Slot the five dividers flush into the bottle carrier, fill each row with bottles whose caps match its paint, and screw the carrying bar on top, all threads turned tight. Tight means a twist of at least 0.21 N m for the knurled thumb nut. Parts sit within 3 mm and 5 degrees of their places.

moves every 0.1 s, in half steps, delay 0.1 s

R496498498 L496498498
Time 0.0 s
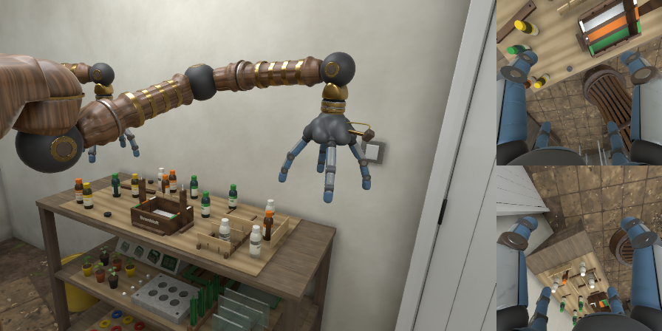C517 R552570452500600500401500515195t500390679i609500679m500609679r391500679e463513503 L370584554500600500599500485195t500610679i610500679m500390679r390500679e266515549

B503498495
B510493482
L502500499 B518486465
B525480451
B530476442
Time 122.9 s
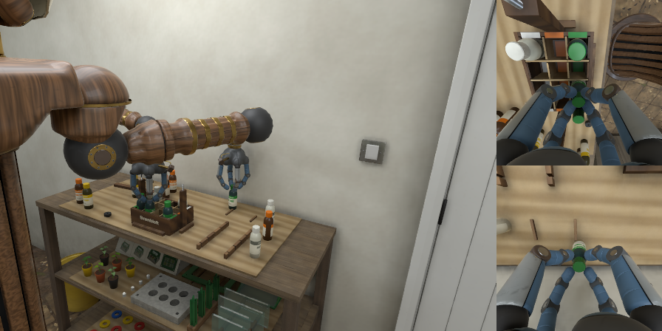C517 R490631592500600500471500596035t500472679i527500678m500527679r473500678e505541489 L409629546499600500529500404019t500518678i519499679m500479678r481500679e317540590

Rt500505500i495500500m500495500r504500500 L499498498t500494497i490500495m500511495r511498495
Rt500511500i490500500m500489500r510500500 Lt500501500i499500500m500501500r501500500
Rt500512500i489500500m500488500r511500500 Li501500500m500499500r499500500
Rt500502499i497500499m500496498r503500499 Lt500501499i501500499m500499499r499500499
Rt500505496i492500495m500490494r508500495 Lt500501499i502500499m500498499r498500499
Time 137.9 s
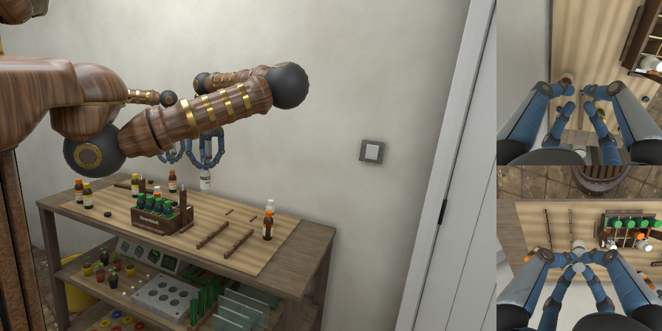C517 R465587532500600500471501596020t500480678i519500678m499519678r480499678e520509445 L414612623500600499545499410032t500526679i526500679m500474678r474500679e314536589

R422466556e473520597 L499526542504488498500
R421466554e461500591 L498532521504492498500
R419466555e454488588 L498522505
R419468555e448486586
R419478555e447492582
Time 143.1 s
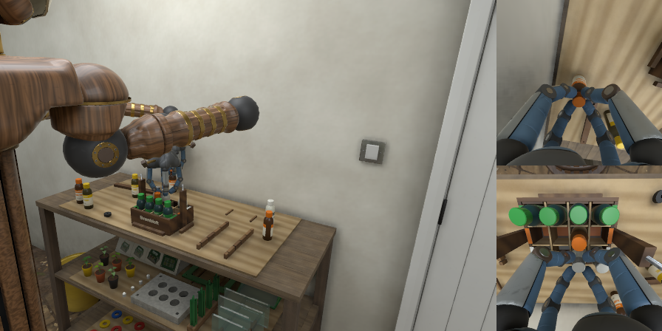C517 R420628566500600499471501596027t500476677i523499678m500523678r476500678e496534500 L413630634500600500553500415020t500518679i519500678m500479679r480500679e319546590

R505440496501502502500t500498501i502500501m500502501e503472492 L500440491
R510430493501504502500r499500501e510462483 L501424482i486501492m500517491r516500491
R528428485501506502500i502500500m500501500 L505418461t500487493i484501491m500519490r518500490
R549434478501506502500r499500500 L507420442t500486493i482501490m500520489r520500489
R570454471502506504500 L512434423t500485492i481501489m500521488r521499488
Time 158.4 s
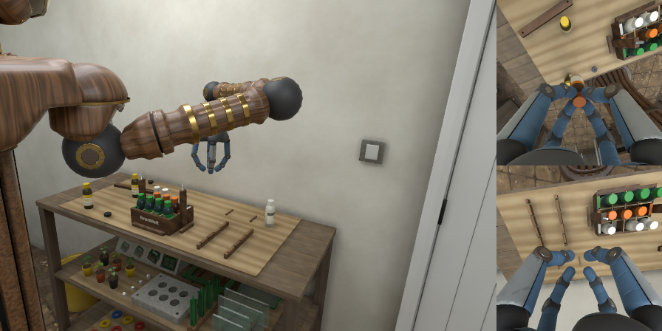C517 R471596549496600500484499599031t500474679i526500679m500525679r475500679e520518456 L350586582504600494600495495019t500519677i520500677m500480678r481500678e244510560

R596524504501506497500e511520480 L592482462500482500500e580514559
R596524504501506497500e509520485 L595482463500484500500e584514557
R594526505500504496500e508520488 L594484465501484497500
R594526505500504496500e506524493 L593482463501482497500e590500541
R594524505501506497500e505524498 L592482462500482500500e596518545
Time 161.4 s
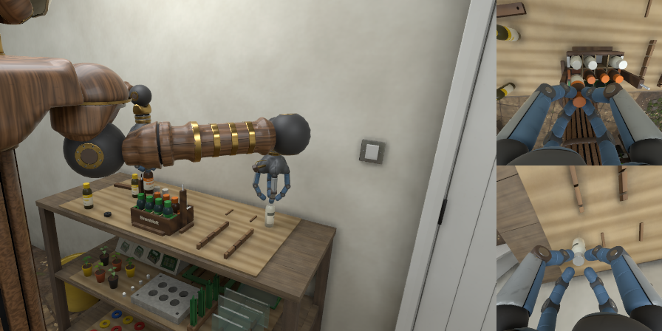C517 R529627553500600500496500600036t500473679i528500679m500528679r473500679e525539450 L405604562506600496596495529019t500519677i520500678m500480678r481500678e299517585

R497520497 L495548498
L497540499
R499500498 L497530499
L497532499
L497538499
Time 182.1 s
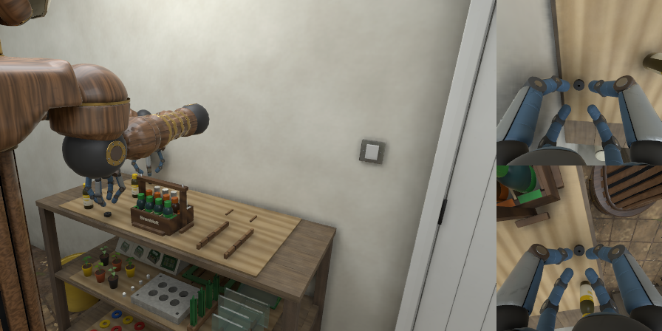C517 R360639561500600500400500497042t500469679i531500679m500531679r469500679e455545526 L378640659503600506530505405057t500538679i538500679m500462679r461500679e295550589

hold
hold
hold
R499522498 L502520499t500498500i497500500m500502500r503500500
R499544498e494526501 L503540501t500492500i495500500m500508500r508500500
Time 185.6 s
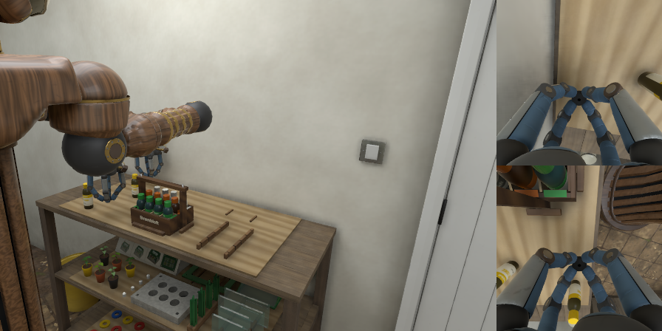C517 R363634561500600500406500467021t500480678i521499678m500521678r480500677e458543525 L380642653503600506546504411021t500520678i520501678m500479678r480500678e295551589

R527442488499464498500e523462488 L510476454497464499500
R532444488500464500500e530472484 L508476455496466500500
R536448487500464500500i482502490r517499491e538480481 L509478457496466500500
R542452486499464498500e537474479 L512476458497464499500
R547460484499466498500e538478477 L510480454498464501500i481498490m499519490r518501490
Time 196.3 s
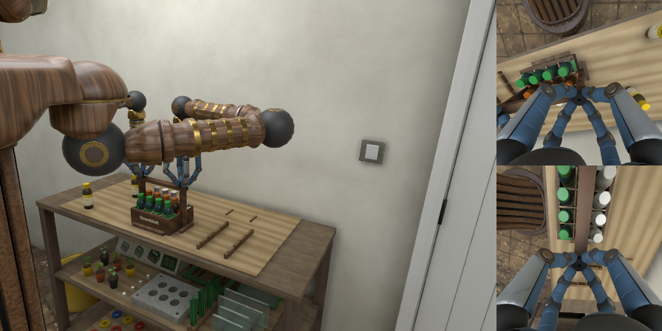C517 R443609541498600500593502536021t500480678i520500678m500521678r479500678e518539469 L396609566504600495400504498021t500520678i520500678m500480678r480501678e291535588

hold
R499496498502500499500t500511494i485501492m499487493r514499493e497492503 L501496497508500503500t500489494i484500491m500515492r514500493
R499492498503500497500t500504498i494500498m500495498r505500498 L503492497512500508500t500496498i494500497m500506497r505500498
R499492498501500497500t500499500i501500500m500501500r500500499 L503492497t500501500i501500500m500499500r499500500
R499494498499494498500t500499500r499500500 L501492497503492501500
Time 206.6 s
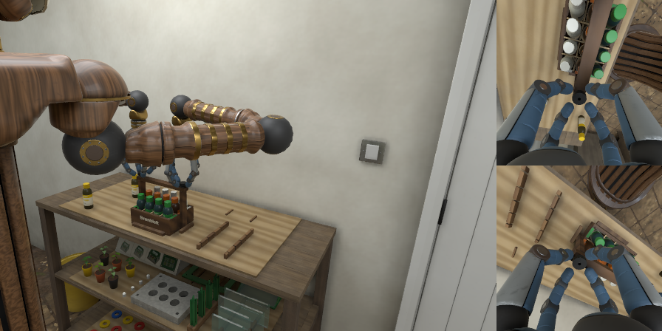C517 R443608541500600500418500557039t500471679i529500679m500529679r470500679e518544470 L396608566500600500557500418040t500530679i530500679m500470678r470500679e295523587

R499498498500410500500e499504503 L499498498500410500500
R497498499500410500500 L499498498502410499500
R497498499500410500500e498502505 L499498498502410499500
R499498498502410499500 L498498496500410500500
R499498498502410499500 L498498496500410500500
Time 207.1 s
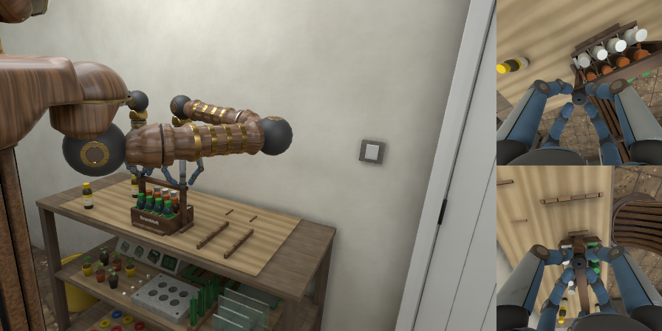C517 R443608542500600500404500473039t500471679i529500679m500529679r470500679e518545470 L396608566500600500600500493040t500530679i530500679m500470678r470500679e296518586

R498500496500410500500e498504501 L499498498500410500500
R499500498500410500500 L499498498500410500500e504490498
R499498498502410499500 L499500498500410500500
R499498498502410499500e499506503 L499500498500410500500e506498499
R501498497500410500500 L499498498502410499500e507480495
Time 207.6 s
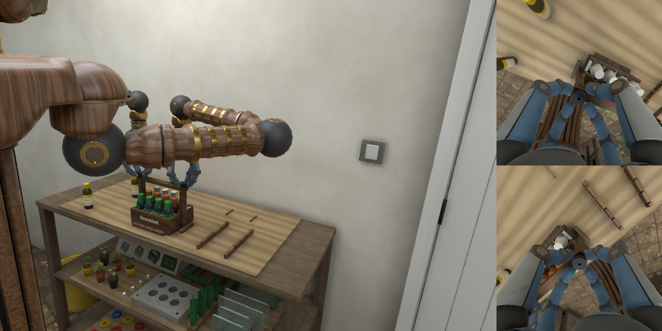C517 R443608542500600500460500408039t500471679i529500679m500529679r470500679e518546470 L396608566500600500569500573040t500530679i530500679m500470678r470500679e297513584

R498498496500410500500 L497498499502410499500
R498498496500410500500e499504503 L498498496500410500500e505484496
R499498498500410500500 L499498498500410500500e508478494
R499498498500412500500 L499498498500412500500
R499500498502442499500 L499498498500442500500
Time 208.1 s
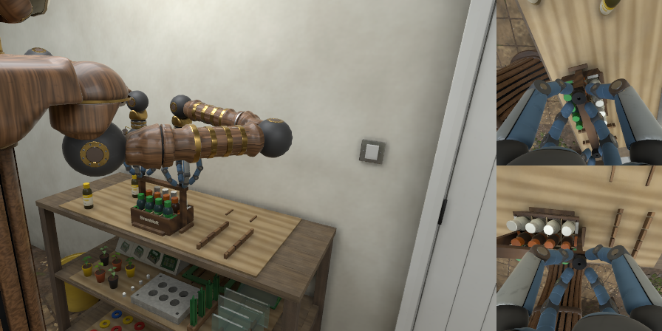C517 R443608541500600500538500408039t500471679i529500679m500529679r470500679e518546470 L396608566500600500496500600040t500530679i530500679m500470678r470500679e298506582

R499500498502480499500 L499498498500480500500
hold
R497498499500500500500
hold
Rt500502500i499500500m500499500r502500500 Lt500498500i498500500m500501501r501500501
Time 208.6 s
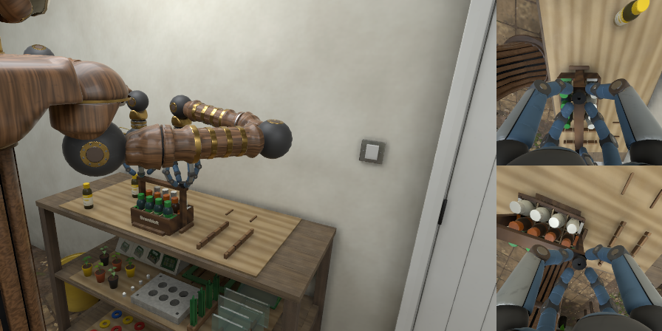C517 R443608541500600500561500421039t500471679i529500679m500529679r470500679e518547470 L396608566500600500470500596040t500530679i530500679m500470678r470500679e299504582

R499500498t500507500i493500500m500493500r508500500 Lt500492500i492500500m500506501r507500501e499516507
R499502498t500512500i488500500m500488500r512500500 L499500498t500488500i487500500m500512500r512500500e496528511
R499502498t500511500i488500500m500488500r512500500 L499502498499500498500i490500499r510500499e497524508
R499500498500502500500t500503498i495500497m500495497r506500497 L499500498499502498500t500497498i494500497m500506497r506500497e500516504
R499500498500526500500t500506495i490500493m500489493r511499493 L498500496500526500500t500493494i487501491m500512492r511500492e496532511
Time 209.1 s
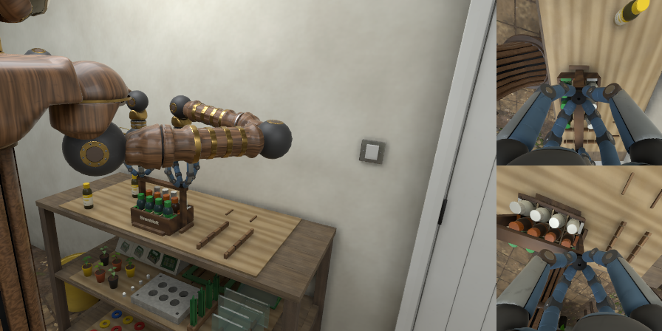C517 R443608542500600500561500421023t500480680i521500680m500522681r479501681e518547470 L396608567500600500471500596025t500522680i523499681m500477680r478500680e298507583

R499502498500556500500t500512492i482500488m500482488r518499488 L498502496500556500500t500489492i482501488m501516489r516500489
R499498498500574500500t500513493i481500489m499481489r519499489e502494499 L499498498500572500500t500491494i486501492m502513492r513500492
R499498498500582500500i482500490 L499496498500582500500t500490494i484501491m501514492r514500492
R498498496500588500500 L499496498500588500500t500488494i481501490m501517491r517501491
R499498498500590500500e499496503 L499496498502590499500
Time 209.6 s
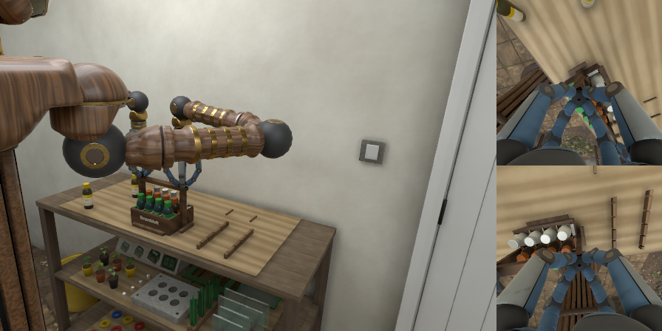C517 R443609542500600500503500400021t500480678i521500678m501521678r480500678e518547470 L396609566500600499532501595023t500521677i522500678m500479678r479500678e296514584

R499498498500590500500 L499496498502590499500
R498498496500590500500 L499496498500590500500i481501489
R498498496500592500500 L499496498500590500500
R499498498500592500500e499494503 L499496498500592500500
R497498499500590500500 L499496498500592500500
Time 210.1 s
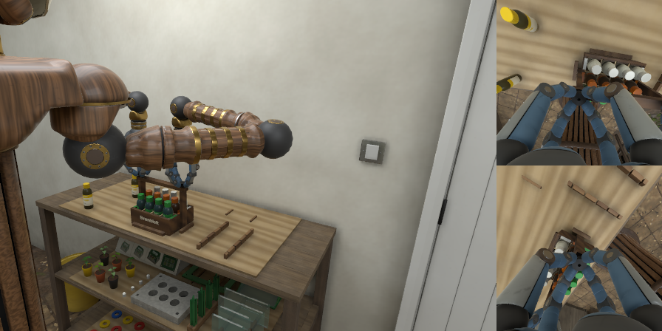C517 R443609541500600500424500435021t500480678i521500678m501521678r480500678e518547470 L396609566500600500593500536022t500521678i521500678m500479678r479499678e295520586

R497498497500590500500 L499498498500590500500
R499498498500590500500e499500503 L499496498500590500500
R499498498500590500500 L499496498500590500500
R497498499500590500500e498496505 L499498498500590500500
R497498499500590500500 L499496498500590500500
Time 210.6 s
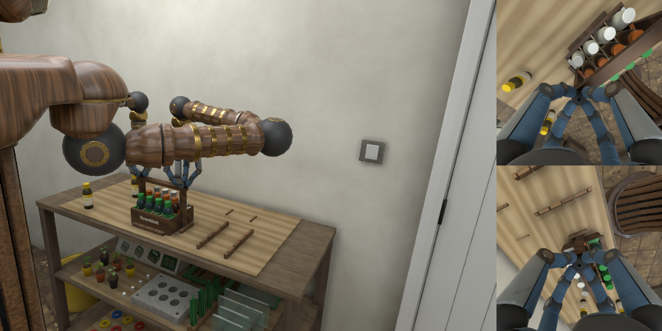C517 R443609541501600500401500517021t500480678i521500678m500521678r480500678e518545470 L396609566499600500587500450022t500521678i521500678m500479678r479499678e295524587

R497498499500592500500e500498504 L499496498500592500500
R497498499501592502500 L501498497500592500500
R499498498501590502500e502502499 L501498497500590500500i482500490m500517491r517503491
R499498498500590500500 L501496497500590500500
R497498499500590500500e500498504 L501496497500590500500
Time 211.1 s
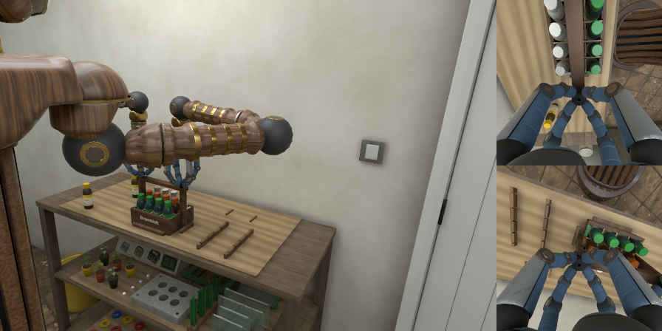C517 R443609541500600500451500587021t500480678i521500678m500521678r480500678e518544470 L396609566499600500516500401022t500521678i521500678m500479678r479500678e295528588

R497498499501590502500 L501498497500590500500
R499498498501592502500e500496500 L501498497500592500500e507508501
R499498498500592500500 L501496497500592500500e499520503
R497498499500590500500 L501496497499590498500
R497498499500590500500e502500499 L501498497500590500500
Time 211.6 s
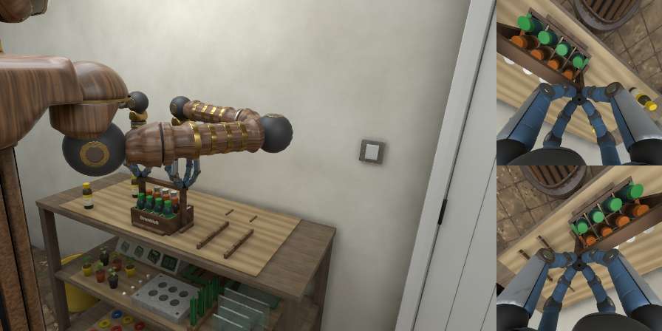C517 R443609541500600499537500593021t500480678i520500678m500521678r480500678e518543470 L396609566500600500433500426022t500521678i521500678m499479678r479500678e295532588

R499498498500590500500t500513493i484501491m499483490r519499489 L501498497500590500500
R499498498502590499500e500494500 L500498496500590500500
R499498498502590499500 L500498496500590500500
R499498498500564500500 L501496497500564500500
hold
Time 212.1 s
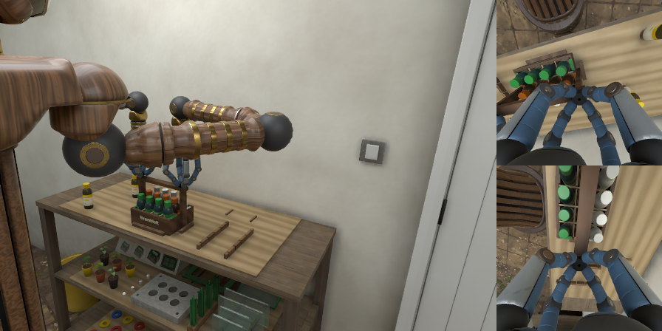C517 R443609541500600499594500533021t500480678i520500678m500521678r480500678e518542470 L396609566500600500400500501022t500521678i521500678m500479678r479501678e294535588

L498498496500504500500
R499498498502500499500
Lt500490494i486501492m501512493r513502493
Rt500511493i485500492m500484491r517500490 Lt500492496i489501495m501509496r510501495
Rt500505497i493500496m500493496r508500496 L499496498t500497498i495500498m500504498r504501498
R499496498t500499500i501500500m500501500r499500500 Lt500500501i500499500m500501500r501500500
L499496498t500501500i501500500m500499500r499500500
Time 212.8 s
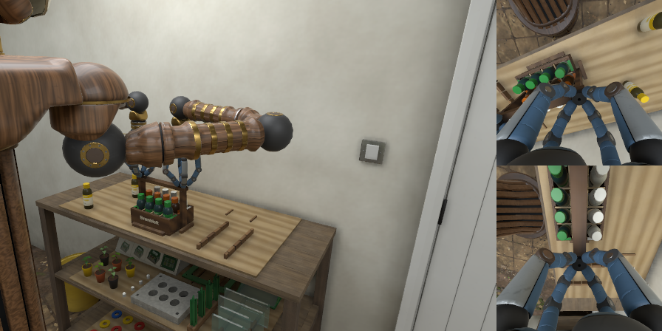C517 R443609541500600500596500528021t500480678i520500678m500521678r479500678e518542470 L396609566500600500400500507023t500522678i522501678m500479678r479500678e294535588

R499496498500498500500t500499500i501500500m500501500r499500500 Lt500501499i501500499m500499499r499500499
R499496498500472500500t500498500i502500500m500502500r498500500 L499498498500472500500t500502499i501500499m500498499r498500499
R499498498500434500500t500496500i504500500m500504500r497500500e499504503 L499498498500432500500t500503499i503500499m500496499r496500499
R499500498500414500500t500493500i506500500m500506500r493500499 L499498498502414499500t500505501i505500501m500494501r494500501
R499498498500410500500e499506503 L498498496502410499500i505500501
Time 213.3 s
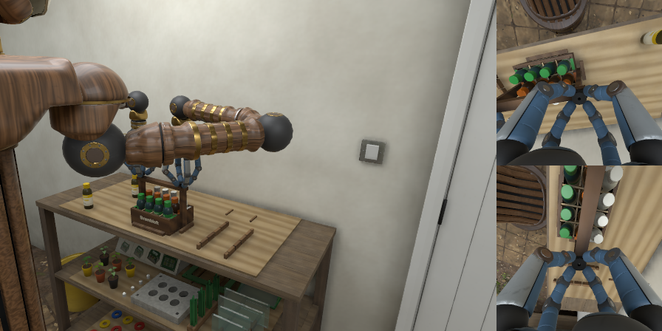C517 R443609541500600500586500551029t500476678i524500678m500524678r476500679e518542470 L396609567500600500402500481029t500525678i524500678m500476677r476500678e294534588

R499498498500410500500i504500500r496500500 L500498496500408500500
R499498498500410500500i502500501e499504503 L499498498500408500500t500501500
R499500498500408500500 L499498498500410500500t500501500m500499500r499500500
R499498498500408500500e499508503 L499498498499410498500
R498498496500410500500 L499500498499410498500m500499500
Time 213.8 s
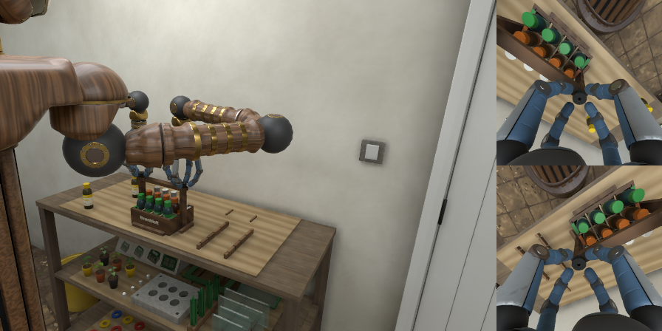C517 R443609542500600500514500599039t500470678i529500679m500529678r470500679e518543470 L396608566499600500453500412038t500529679i529500679m500471679r471500679e295531588

R498498496500410500500e499504503 L497500499500410500500
R499498498500410500500 L499498498500410500500e503496501
R499498498500410500500 L499498498500410500500
R499500498500410500500 L499498498500410500500
R499500498502410499500e499500503 L499498498502410499500
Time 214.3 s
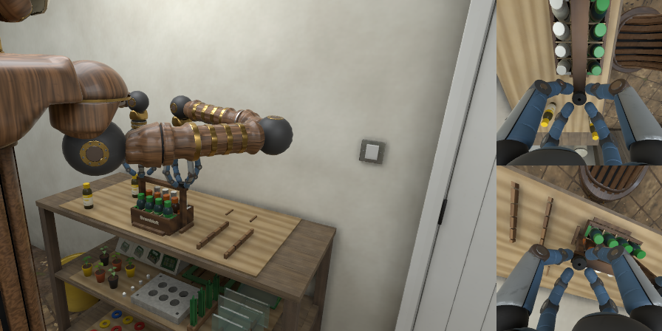C517 R443609541500600500432500573039t500470678i530500679m500529678r470500679e518545470 L396609566499600500538500408039t500530679i529500679m500471679r471500679e295528588

R499498498502410499500 L498498496502408499500
R498496496500408500500 L498498496500408500500
R498498496500408500500e497506503 L499498498500410500500
R499500498500410500500 L499498498500410500500
R499500498502410499500e497504503 L499498498499410498500
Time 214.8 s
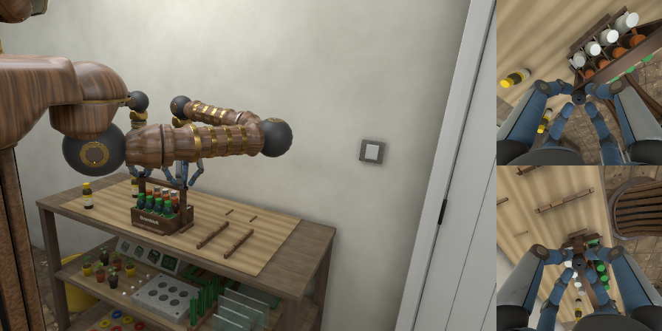C517 R443608541500600500400500502039t500470678i530500679m500529678r470500679e518546470 L396609566499600500593501464039t500530679i529500679m500470679r471500679e295523587

R497498499502410499500 L497498499500410500500
R499498498500410500500e497500503 L497498499500410500500
R499498498500410500500 L499498498500410500500
R499500498502410499500 L498500496500410500500e505490498
R499500498502410499500 L500500496502410499500
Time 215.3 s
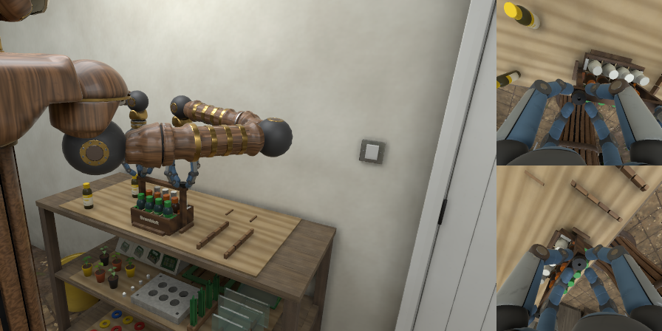C517 R443608542500600500442500418039t500470678i530500679m500529678r470500679e518546470 L396608567500600499582500557039t500530679i529500679m500470679r471500679e295518586

R499498498500410500500e499500503 L499498498500410500500
R498498496500410500500 L499496498500410500500
R498498496500410500500 L499498498500408500500
R499498498500408500500e498504501 L499498498500408500500e504492500
R499500498500418500500 L499498498500418500500e508486499
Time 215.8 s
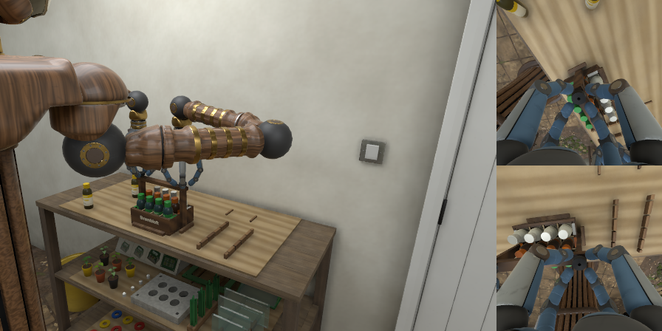C517 R443609541500600500527500404039t500470678i530500679m500529678r470500679e518547470 L396609566500600500508500600039t500530679i529500679m500470679r471500679e296513584

R499498498500454500500 L499500498500454500500
R499498498500486500500
L499498498500498500500
L497498499500500500500
hold
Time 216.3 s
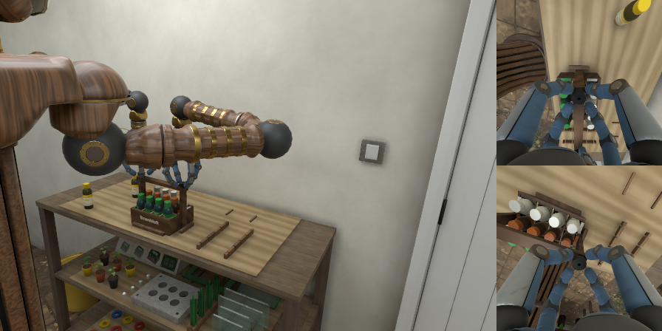C517 R443609541500600499562500421039t500470678i530500679m500529678r470500679e518547470 L396609566500600500469500595039t500530679i529500679m500470679r471500679e297510584

hold
R499500498
R499502498
hold
hold
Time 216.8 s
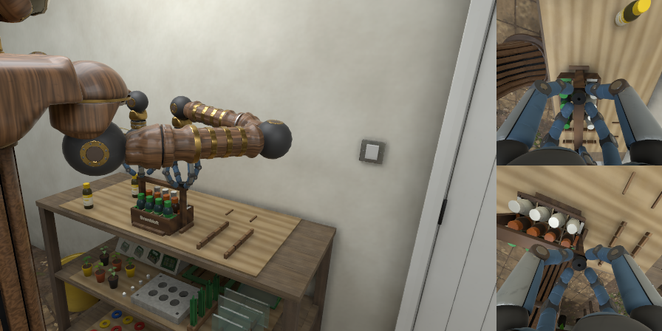C517 R443609541500600499562500421039t500470678i530500679m500529678r470500679e518547470 L396609567500600500469500595039t500530679i529500679m500470679r471500679e297510584

Ri499500499
R498498496502500499500t500505500i493500499m500495500r506500500 Lt500494500i494500500m500505500r506500500
Rt500511500i488500500m500489500r511500500 Lt500488500i488500500m500511500r511500500
R499496498t500511500i489500500m500489500r512500500 L500498496t500488500i488500500m500512500r512500500
R499498498500506500500t500501500i498500499m500498499r503500499 L500498496500506500500t500498499i496500499m500503499r503500499
R499500498500540500500t500504496i492499494m501492494r508500494 L499500498500540500500t500494495i490499493m500508494r509500494
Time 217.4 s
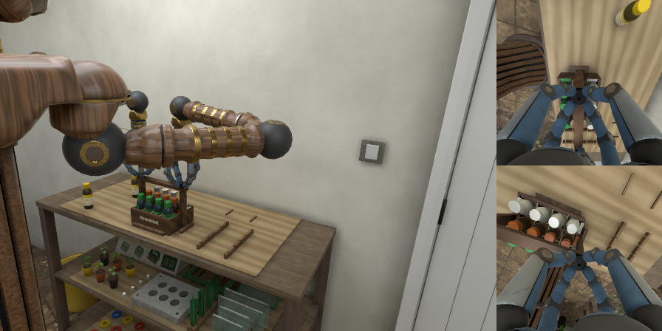C517 R443609541500600500562500421026t500477679i523500680m500523679r477500679e518547470 L396609566500600500469500595025t500522679i523500680m500477679r477500679e297510584

R499500498500574500500t500508494i485499490m500486491r514500491e502502499 L499500498500574500500t500487492i481499488m500517489r517499489
R499498498502588499500t500511493i482501489m500483490r517500490 L501498497500588500500t500484490i476501485m501522487r522499486
R499496498502592499500t500511494i481502489m499482490r518499490e499494503 L501496497500592500500t500485491i477502486m501521488
R498498496500480500500t500512493i481502488m498481489r519498488 L498498496500480500500
Rr519497489 Lt500486492
